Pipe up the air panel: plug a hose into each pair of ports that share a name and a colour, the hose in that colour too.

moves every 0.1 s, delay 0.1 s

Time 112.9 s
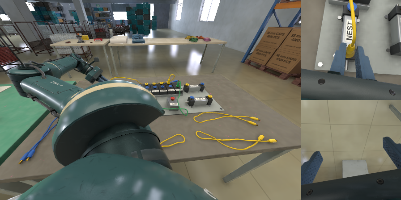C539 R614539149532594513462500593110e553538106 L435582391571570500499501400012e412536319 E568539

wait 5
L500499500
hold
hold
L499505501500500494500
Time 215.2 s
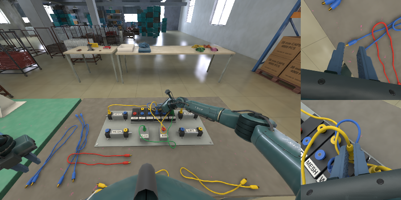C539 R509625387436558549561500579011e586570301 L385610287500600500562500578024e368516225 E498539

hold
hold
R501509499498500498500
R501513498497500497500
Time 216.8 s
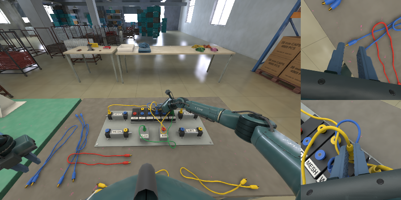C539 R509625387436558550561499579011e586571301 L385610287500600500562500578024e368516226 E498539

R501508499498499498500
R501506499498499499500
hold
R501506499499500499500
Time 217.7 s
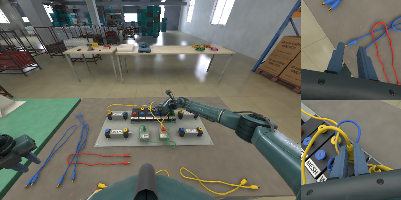C539 R509625387435558549560500580011e586571300 L384610287500600500562500578024e367516225 E498539

R500500500501500501500
R500501500
R500503500500500500500
R500506500499500499500
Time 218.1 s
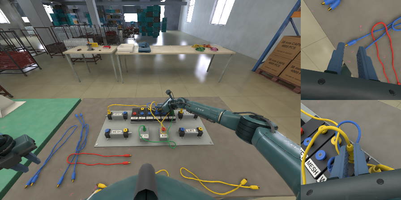C539 R509624387434557550560500580011e586571300 L384610287500600500562500578024e368516225 E498539

R500510500
R500515500498500498500
R500519500498500497500
R500522500
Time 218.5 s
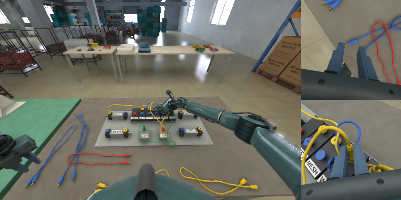C539 R509625388434557550560500580011e585572301 L384610287500600500562500578024e367516226 E498539

R500524500497500497500
R500524500496500496500
R500523500
R500517500498500497500
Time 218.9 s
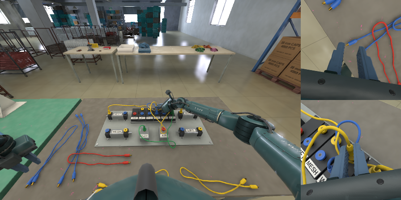C539 R509625388435557550560500580011e585572301 L384610287500600500562500578024e367516226 E498539

R500511500499500499500e500499500
R500508500
R500506500499500499500
hold
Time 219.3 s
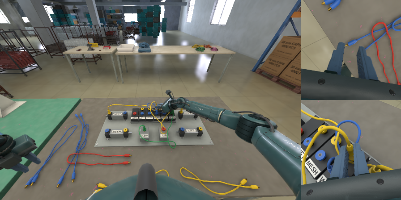C539 R509625387434557550560500580011e586571300 L385610287500600500562500578024e368516225 E498539

hold
R500503500500500500500
R500501500500500500510
R500500500500500500509
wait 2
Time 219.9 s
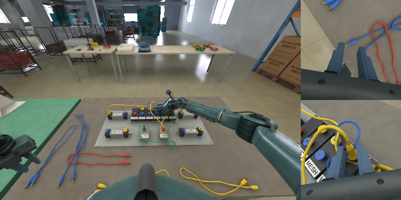C539 R509625387434557550560500580020e586571300 L385610287500600500562500578024e368516225 E498539

R499500500499500499500
R499501500497500496500
R500501500494500492500
R500500500492500490500
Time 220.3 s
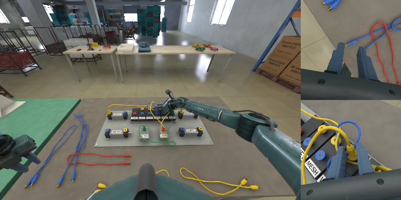C539 R509625387437561548560500580020e585567302 L384610287500600500562500578024e367516225 E498539

R500500500491500488500
R500501500490500487500
R500501500491500487500
R500501500491500488500
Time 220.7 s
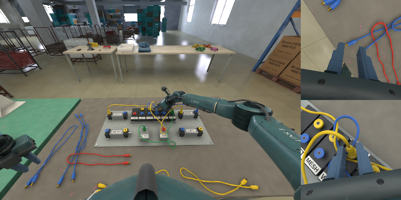C539 R509625387449577539560500580020e578559307 L384610287500600500562500578024e368516225 E498539

R500501500492500489500
R500501500493500491500
R500500500494500493500
R500500499497500496500
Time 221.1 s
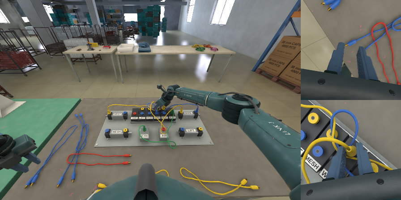C539 R509625387462588529560500580020e569556310 L385610287500600500562500578024e368516225 E498539

hold
hold
R500500500
R500500500500500500480
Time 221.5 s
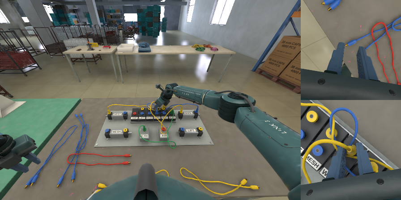C539 R509625387464589528560500580020e569556310 L384610287500600500562500578024e367516225 E498539

hold
hold
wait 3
R500498500
R500495500
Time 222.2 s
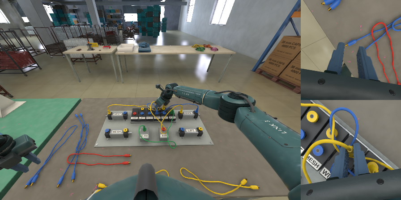C539 R509625387464589528560500580011e569556310 L385610287500600500562500578024e368516225 E498539

R500493500
R499490500
R499487500501500501500
R498487501501500502500
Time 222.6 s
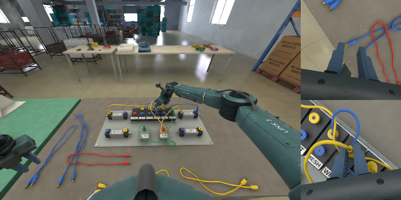C539 R509622387464589528560500580011e570554311 L384610287500600500562500578024e367516225 E498539

R496484502501500503500
R492482502502500503500
R491486503502500503500
R491492503502500502500
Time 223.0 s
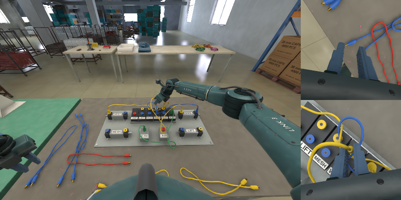C539 R506615387460587530560500580011e571551311 L384610287500600500562500578024e367516225 E498539

R494496502
hold
hold
hold
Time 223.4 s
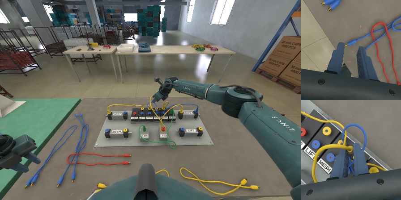C539 R505614388459586531561500580011e570551311 L384610287500600500562500578024e368516225 E498539

R497506499
R494512498
R494515498
R498516499
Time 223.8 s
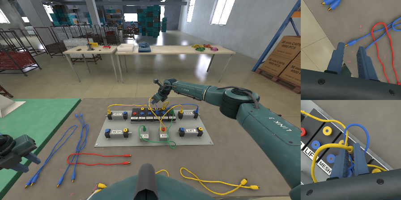C539 R503618388459586531560500580011e568553311 L385610287500600500562500578024e368516225 E498539

R502515500
R506513499
R510508498
R513503498
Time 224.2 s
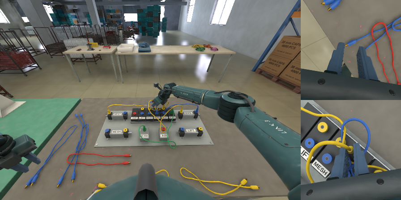C539 R505623387459586531561500580011e569556310 L385610287500600500562500578024e368516225 E498539

R512501497
R510500498
R505500499
hold
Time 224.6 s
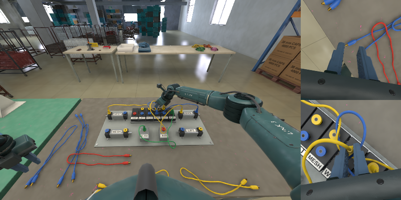C539 R509623386459586531561500580011e573556309 L384610287500600500562500578024e367516225 E498539

hold
R500500500
R501500500
R501501499
R500502499
